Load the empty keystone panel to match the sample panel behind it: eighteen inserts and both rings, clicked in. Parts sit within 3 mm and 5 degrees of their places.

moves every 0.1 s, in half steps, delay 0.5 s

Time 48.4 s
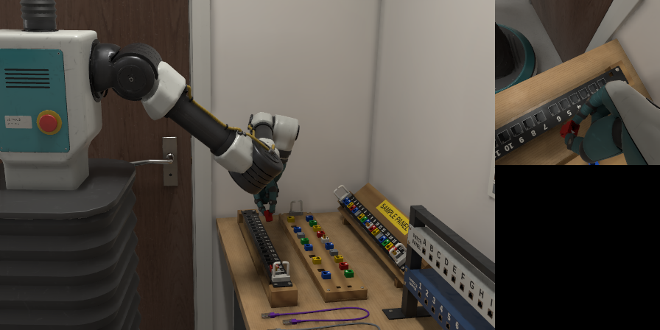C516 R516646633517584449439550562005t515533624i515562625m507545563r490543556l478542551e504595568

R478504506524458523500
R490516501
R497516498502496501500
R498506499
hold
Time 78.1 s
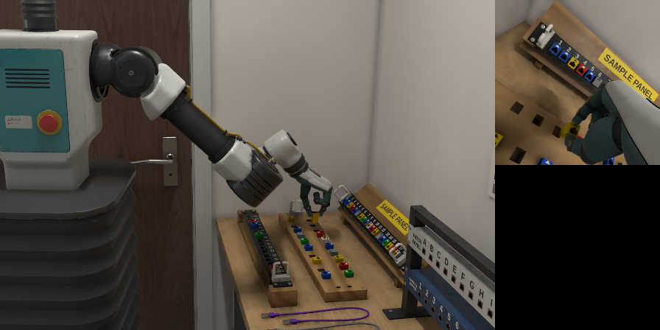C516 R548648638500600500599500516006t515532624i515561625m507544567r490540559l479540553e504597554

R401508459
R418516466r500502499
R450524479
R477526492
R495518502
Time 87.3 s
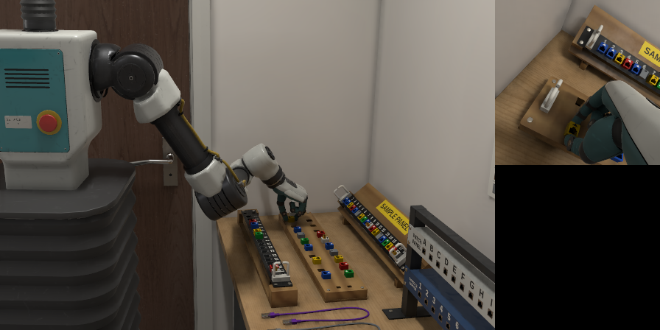C516 R534660656497599517599500515006t515532624i515561625m506544570r490540562l479540556e485612567

R416470462
R402488455m500500497l500501499
R402496455m500501498r499501499l500501499
R410508459
R425516465
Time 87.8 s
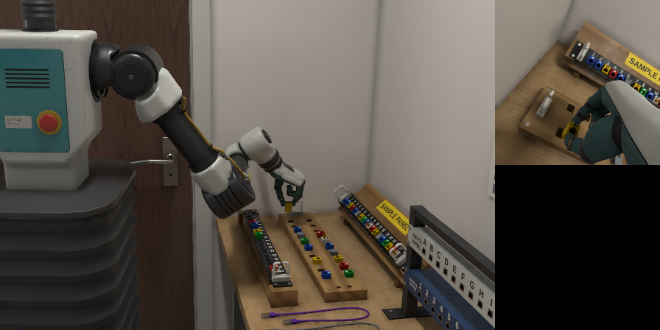C516 R531648655498599517599500515006t515532624i515561626m506544566r490540559l479540553e489609564

R456524480r500502499
R482526492
R496518500
hold
hold
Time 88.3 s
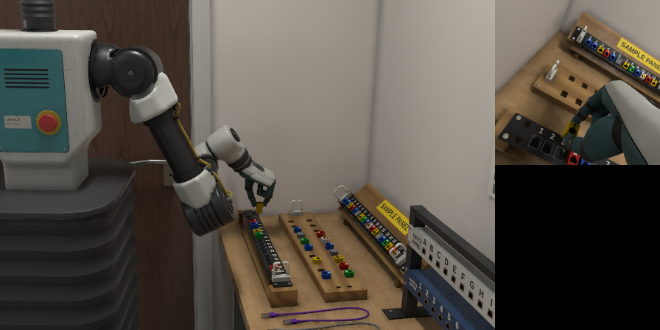C516 R508646645498598517599500515006t515532625i515561626m506545563r490541556l478542551e479616555

hold
R498500499
R498502499
R500508500
R500512500
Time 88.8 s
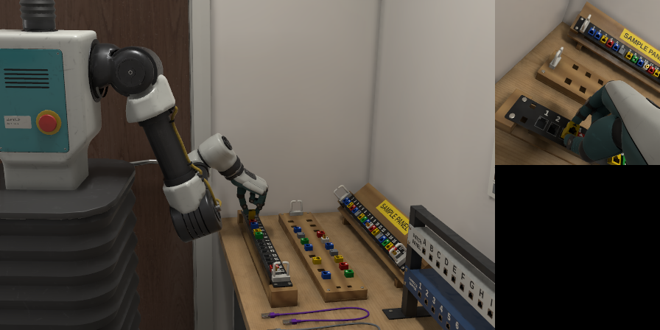C516 R505650643497599517599500515006t516532625i515561626m506545563r490543556l478542551e472619552

R498520499
R497524501
R497516501
R497506501
hold
hold
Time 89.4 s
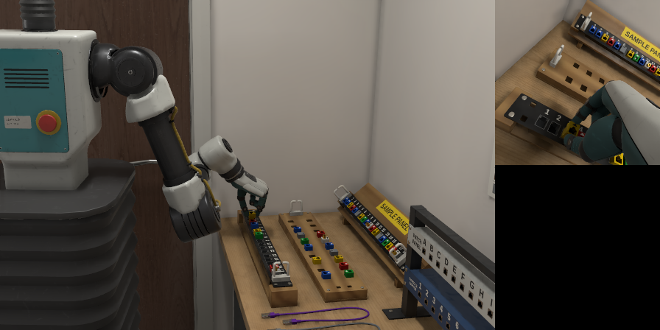C516 R505652643497599517599500515006t516532625i515561626m506545563r490543556l478542551e472619552

Rt500506498i501493498
Rt499500500i500499500
Rt500498500i500502500
Rt500496500i499504500
Rt500493499i499508499m500500502r500499502l500499501
Rt500495499i500506499m500499506r500497503l500500503
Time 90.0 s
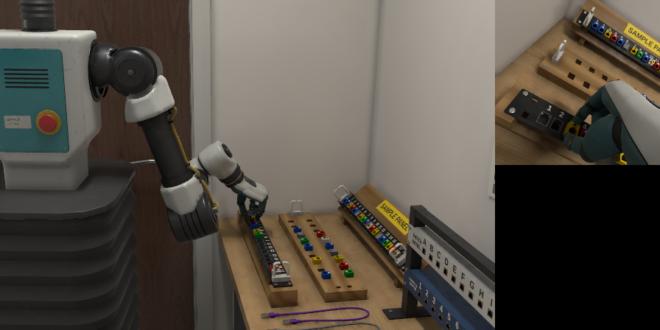C516 R505655643497599517599500515006t516532625i515561626m506545563r490543556l478542551e471620551

Rt500497500i500503500m500499504r500499505l500499504
Rm500499507r500499503
R500488500t500501500r500501505l501498505
R502474501t500501500m500500505r500499505
R510468503r500499505
R523480508m500500502r500500502l500500501
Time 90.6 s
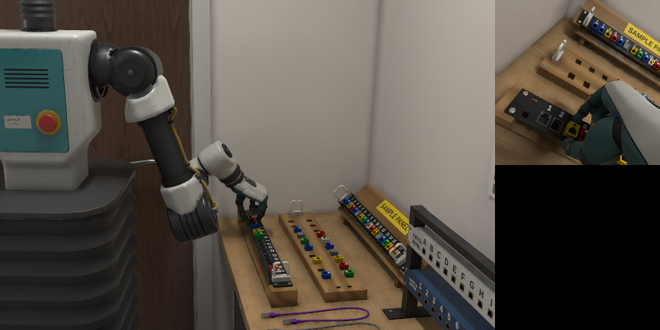C516 R505655643497599517599500515016t515525624i515568625m506545565r490542557l478541552e471620551

R526494507r500500501l500500501
R516506504
R503518499
R494530494
R490530492
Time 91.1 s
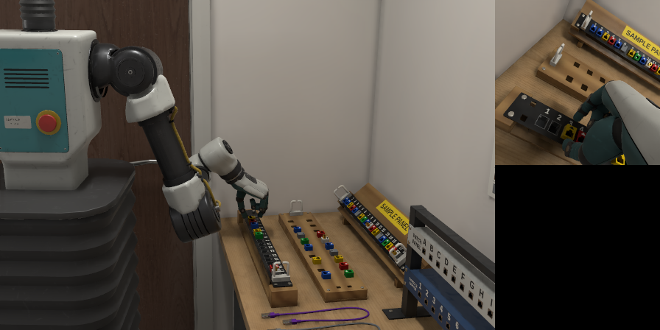C516 R506652643497599517599500515016t515525624i515569626m506544573r490540565l479539559e473619552

R492524493500500500500
Rt497494502
Rt496491502
Rt496490502
R499518497t496489502
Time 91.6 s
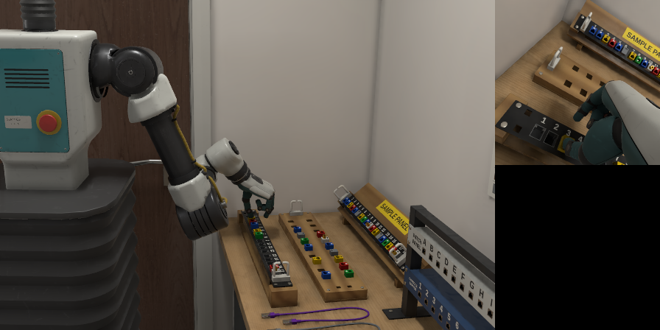C516 R509654644497598517599500516014t516528624i515569626m507543574r490540566l478539559e475618552

R500506500t495488502
R501492503t495487502
R500480504t494487502
R502472501t495488502
R519470495497500498500
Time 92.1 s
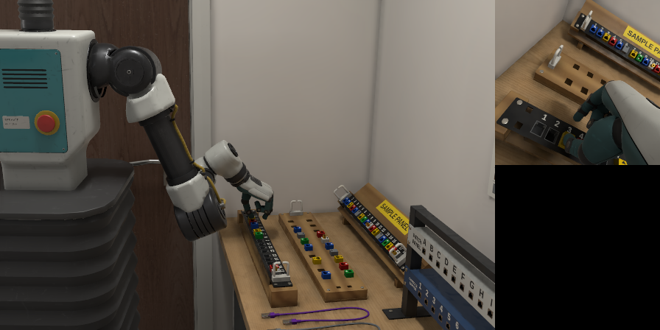C516 R509654644497598519599500516010t517531623i515569626m507543574r490540566l478539559e475618551

R543472489492500498500t501501500
R569482483488500498500t503507499
R583492482485500498500t503508499
R590500479484500496500
R584506480486500497500
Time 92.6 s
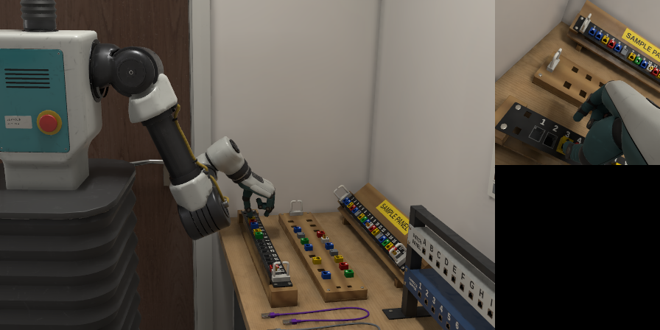C516 R510652644497598517599500515021t512520625i515569626m507543574r490540566l478539559e477617552

R569520483488500498500
R548534488489500499500
R524542493492500498500
R508542498
R499532502
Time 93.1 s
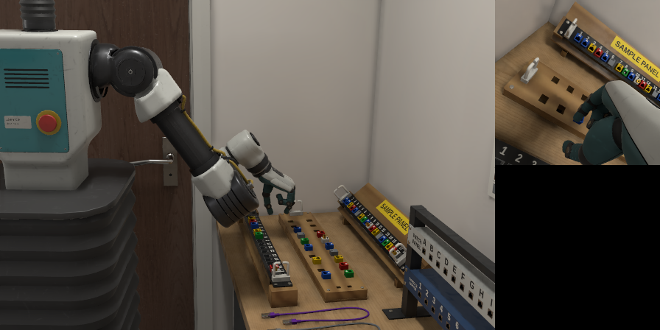C516 R526649640499600508599500515017t514524625i515569626m507543574r490540566l478539559e493608552

R497522501
hold
hold
hold
Rt500505500i500494500
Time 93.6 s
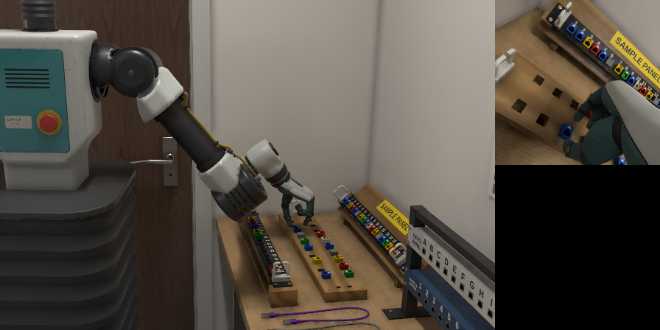C516 R537657637500600500599500516016t515525625i515569626m507543574r490540566l478539559e495606553

hold
Rt500505500i500493500
Rt500505500i501493500
Rt500505500i501493500
Rt501503499i501496499
Rt501507498i501492497m500500499r500500499l501500499
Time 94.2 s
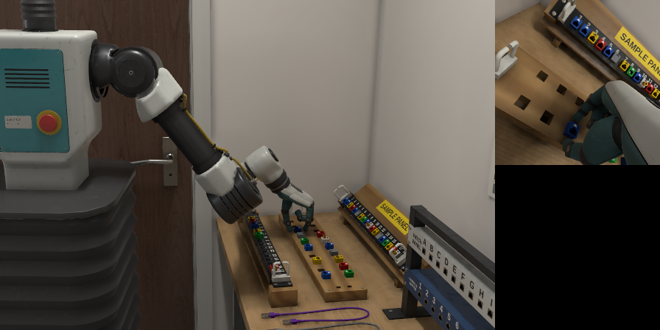C516 R537660637500600500599500515015t515526625i515568626m507543574r490540566l478539559e493608554

Rt501511496i502489495m500500497r500500497l501500497
Rt501512496i502488495
R497490501i502489496m500500497r500500497l501500497
R497480501m500500497r500500497l501500498
R497460501m500500497l500500498
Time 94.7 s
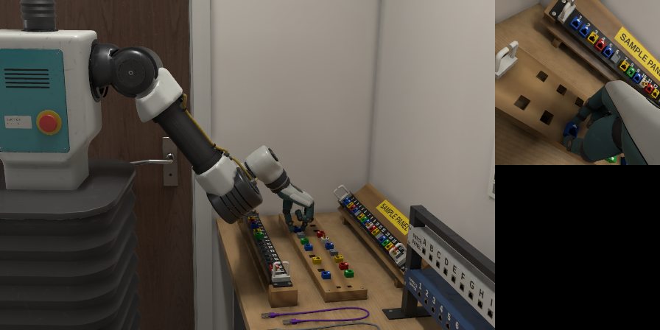C516 R537660637500600500599500515007t515530625i516561627m507544574r490540566l478539559e493608554

R496444500m500500497r500500497l500500498
R484432505
R464432512m500500497r500501497l500501498
R431450526
R403472535m500500497l500501498
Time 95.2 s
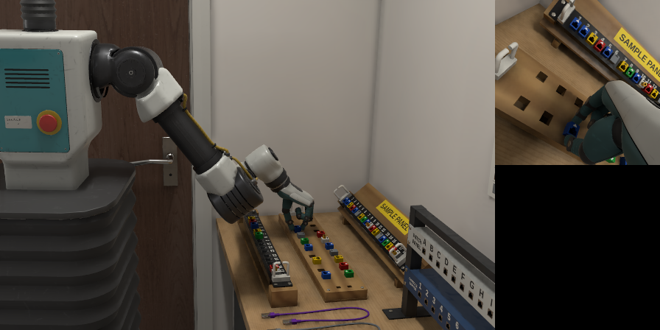C516 R537659637500600500599500515006t515531624i516560625m507544571r490540562l479539556e494607553

R386490540m500500497r499501498
R386496540
R400506536
R418516528m500501499r500502499l500501499
R450524516
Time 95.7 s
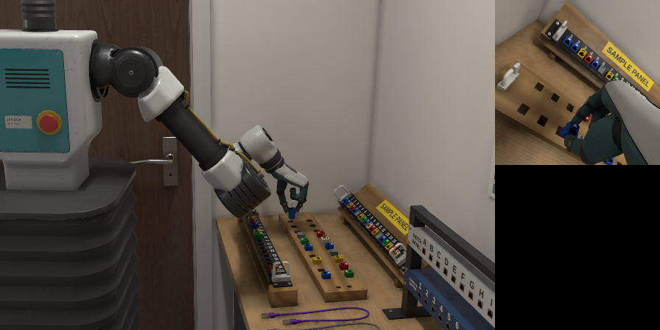C516 R531646639500600500599500516006t515531624i516560625m507544566r490541558l479540553e496606555

R478526506
R497518501
hold
hold
hold
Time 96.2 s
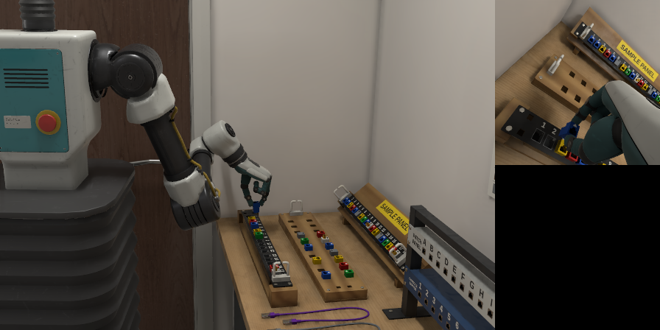C516 R506646648500600500599500515006t515531624i516560625m507544563r490542556l478541551e469619567

R498498499
R499502497
R499506497
R498512499
R498518499
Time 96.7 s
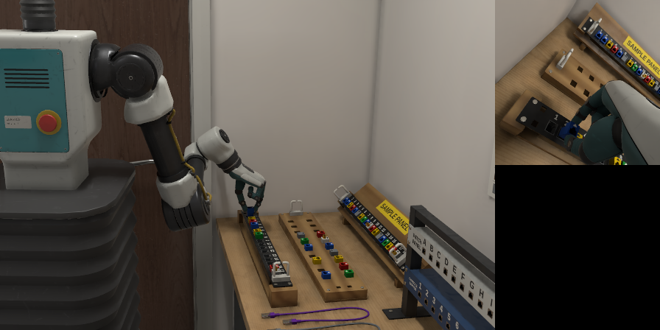C516 R504650649500600500599500515006t515531624i516560625m507545562r490543556l478542551e466620567

R498524499
R498518499
hold
hold
hold
Rt501506499i501494499
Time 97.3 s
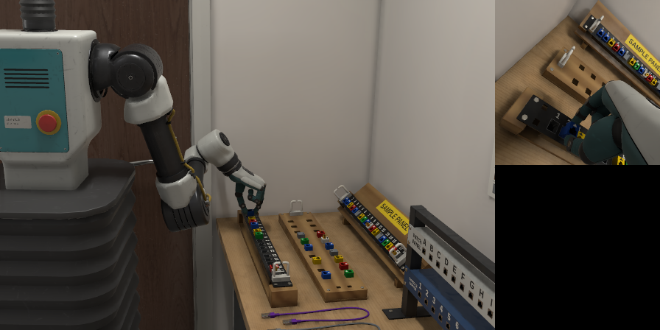C516 R504653649500600500599500516006t515531624i516560625m507545562r490543556l478542551e465620567

Rt499500500i500499500
Rt500498500i500502500
Rt500496500i500504500
Rt500495500i499506500m500500502r500499502l500499501
Ri499506500m500499507r500497503l501498505
Rt500498500i499503500m500498508r500499505l500499504
